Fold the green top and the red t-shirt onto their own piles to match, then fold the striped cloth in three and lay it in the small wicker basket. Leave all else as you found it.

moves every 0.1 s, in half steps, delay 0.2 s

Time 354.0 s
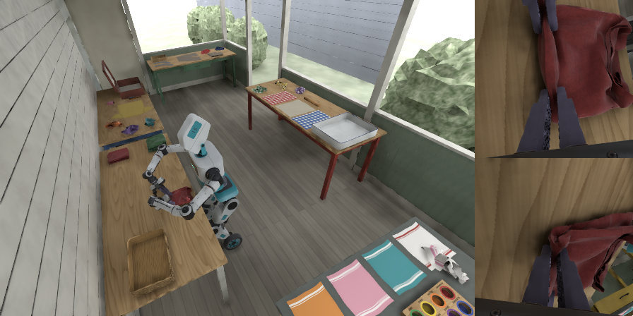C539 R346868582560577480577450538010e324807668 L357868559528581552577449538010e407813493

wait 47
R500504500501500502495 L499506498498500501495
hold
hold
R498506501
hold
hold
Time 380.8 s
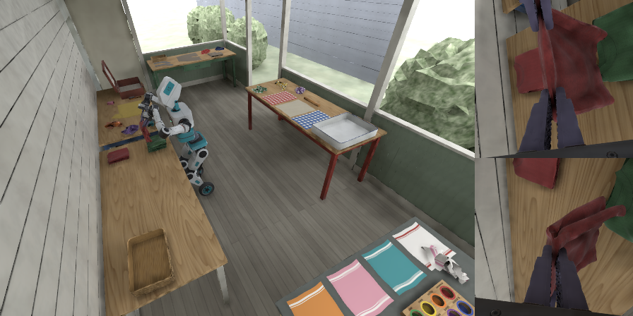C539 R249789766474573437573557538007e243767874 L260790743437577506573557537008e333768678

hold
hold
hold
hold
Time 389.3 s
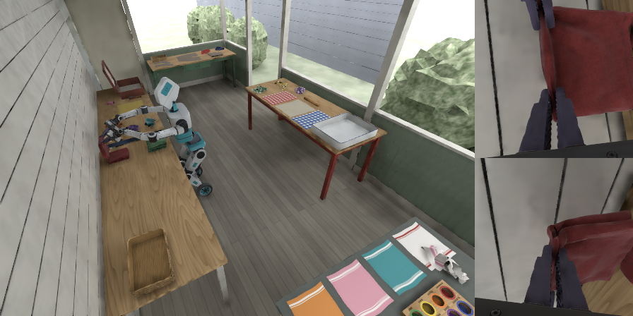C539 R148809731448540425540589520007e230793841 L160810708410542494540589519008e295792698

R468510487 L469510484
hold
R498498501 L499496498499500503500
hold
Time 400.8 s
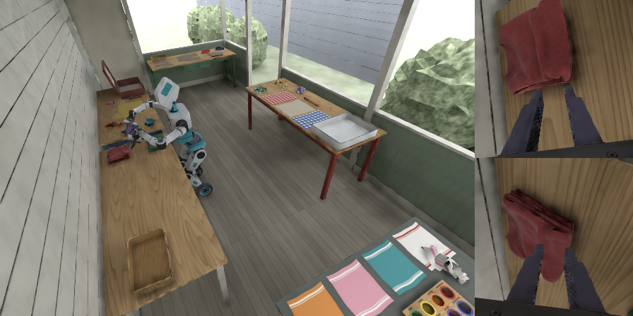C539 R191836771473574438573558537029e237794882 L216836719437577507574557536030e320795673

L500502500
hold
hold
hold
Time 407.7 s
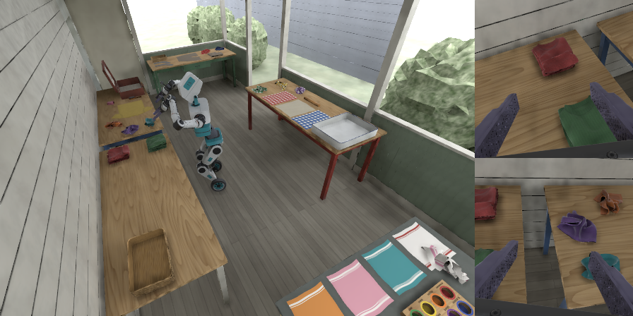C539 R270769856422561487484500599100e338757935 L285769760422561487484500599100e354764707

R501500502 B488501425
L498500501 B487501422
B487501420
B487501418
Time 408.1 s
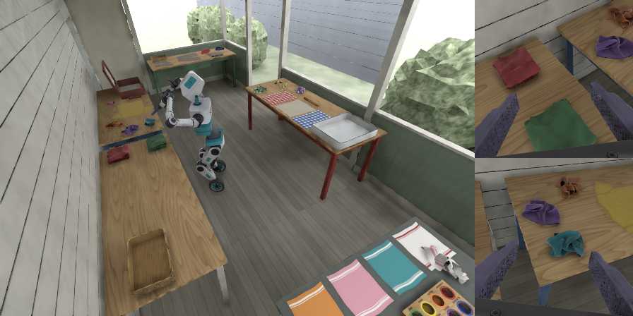C539 R283769882421561503503500600100e361757944 L279769784421561502503500600100e339764717

B487501416
B487501416
B487501416
B486501415
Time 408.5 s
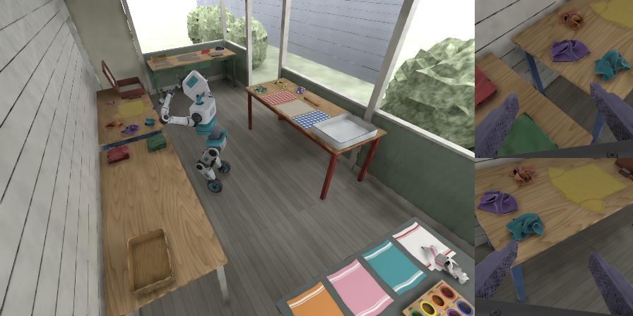C539 R306769909424561522528500596100e397757951 L278770815424562522528500596100e320764735

B486501415
B487501417
B487501419
B487501421
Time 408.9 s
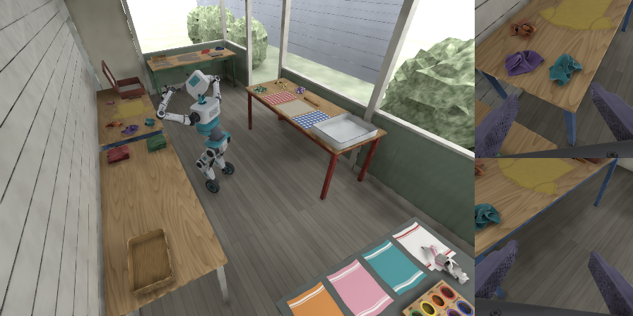C539 R337769930432561541552500586100e435757948 L286769847432562540551500586100e305764759

B488501423
B489501426
B489501430
B489501434
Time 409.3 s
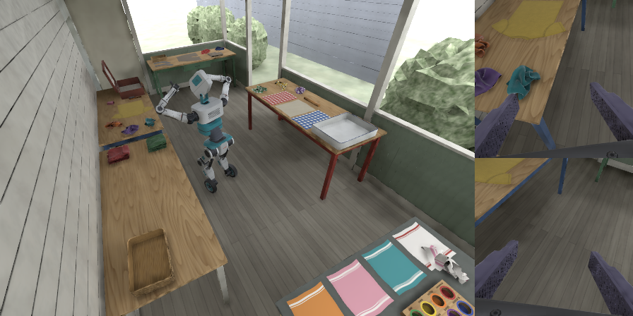C539 R369769943444561556571500571100e469757936 L300769874444561556570500571100e298764784

B490501438
L499500498 B491500442
B492500447
B492500452
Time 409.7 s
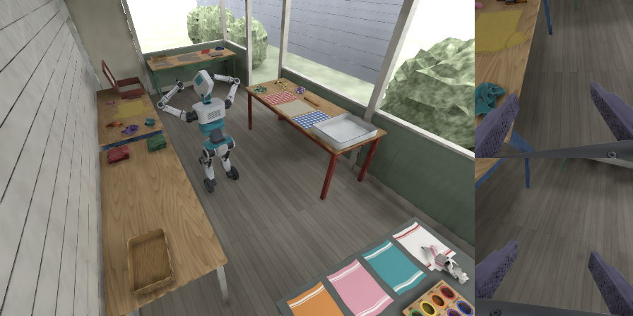C539 R398769947457561566584500555100e495757920 L316769894456561566583500555100e296764806

B493500458
R497500499 L499500498 B494500464
B495501470
B496501475
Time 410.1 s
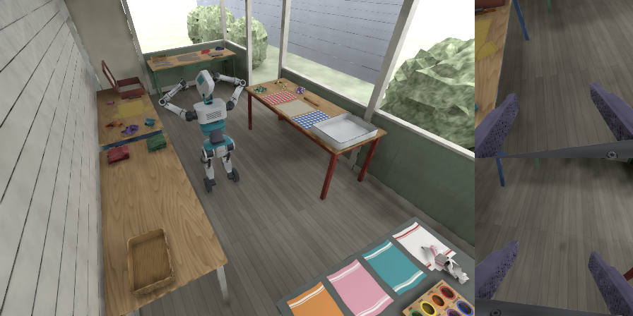C539 R422769946468561572591500541100e514757902 L332769906468561572591500541100e298764825

L499500498 B498500482
R498500501 L499500498 B499500488
hold
hold
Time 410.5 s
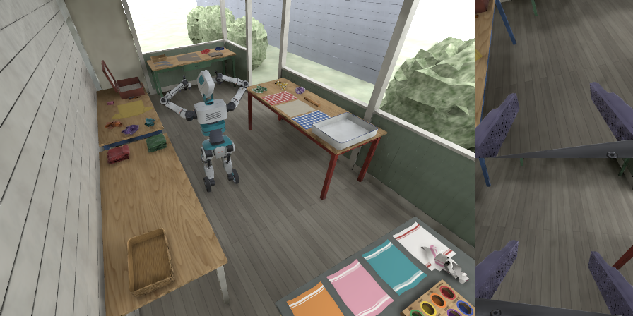C539 R431769944473561574594500534100e519757896 L339769911473561574594500535100e299764831

hold
hold
hold
B500500494
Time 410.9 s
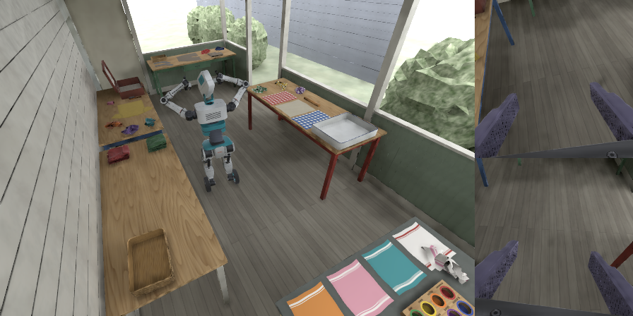C539 R431769944473561574594500534100e519757896 L339769911473561574594500534100e299764831

B500500483
B500500469
R503500501 L503500501 B500500456
L503500501 B500500445
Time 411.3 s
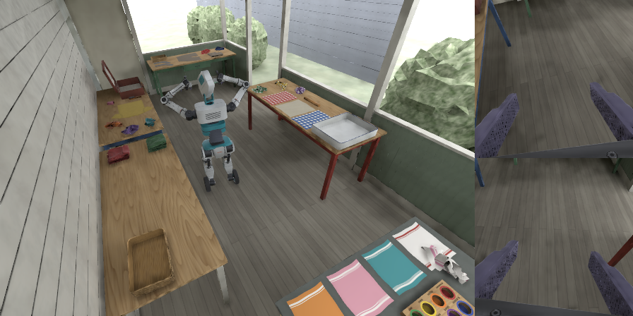C539 R436769944476562575595500531100e520757894 L343769914476561575595500531100e300764834

R502500499 B500500436
R502500499 L501500502 B500500430
B500500427
B500500426
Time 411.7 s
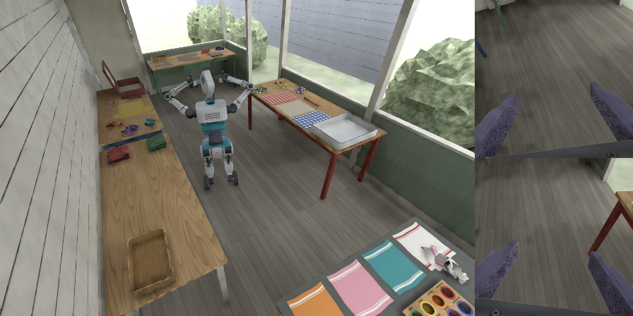C539 R463769939491561578599500511100e536757871 L365769929491561578599500511100e308764860

R500500500 B500500428
B500500433
B500500442
B500500452
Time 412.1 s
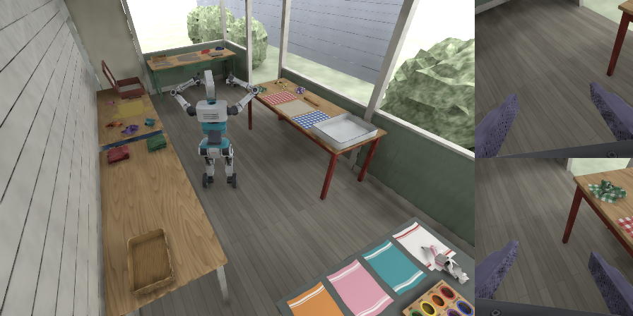C539 R487769930507561579600500492100e545757852 L389770938506561579600500492100e318764879

B500500464
R498500501 B500500477
L497500499 B500500490
R497500502
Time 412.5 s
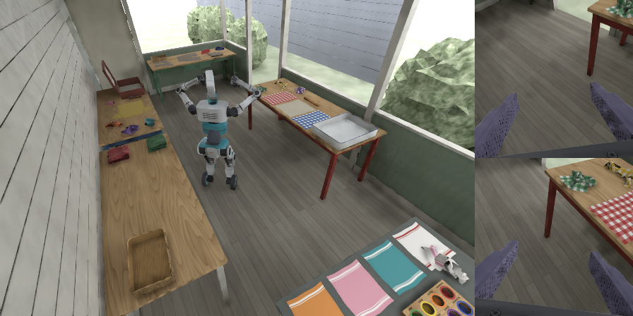C539 R502769920517561577598500478100e550757833 L407769942517561577598500479100e329764894

L497500499
hold
hold
hold
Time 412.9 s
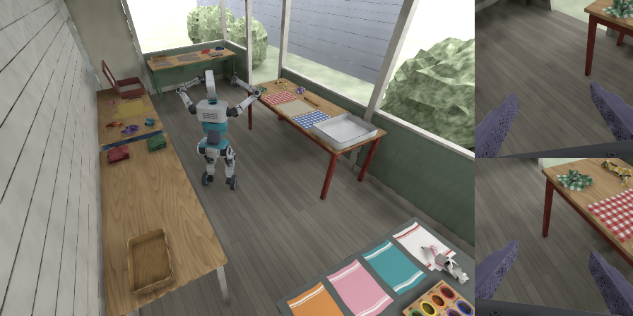C539 R503769920518561577597500477100e550757831 L407769942518561577598500478100e330764896

hold
B500500498
B500500493
B500500484
B500500475
R502500499 B500500467
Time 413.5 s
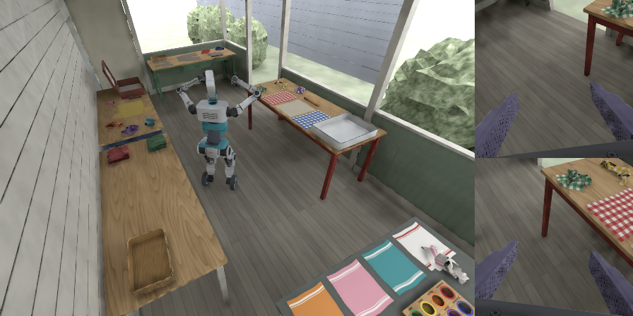C539 R504769919519561577597500476100e550757830 L409769942518561577597500477100e331764897

L503500501 B500500460
R502500499 B500500453
L502500499 B500500446
B500500440
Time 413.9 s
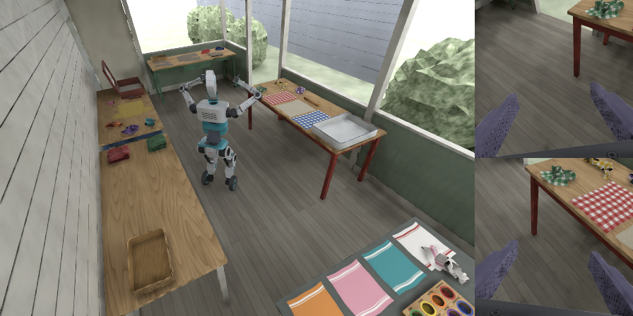C539 R514769911526561575595500467100e551757818 L421769943525561575595500468100e340764905

B500500435
L502500499 B500500430
R502500499 B500500425
B500500422
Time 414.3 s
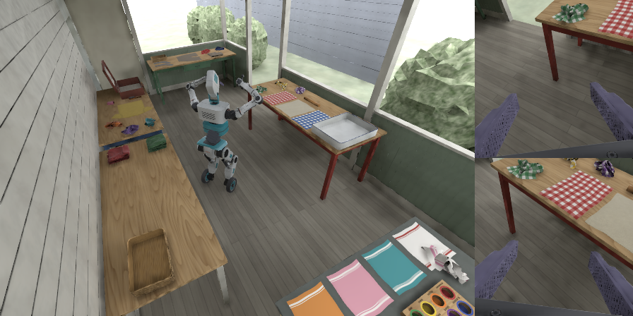C539 R533769891540561568586500449100e550757789 L448770941540561568586500449100e364764923

B500500420
B500500419
B500500418
B500500418
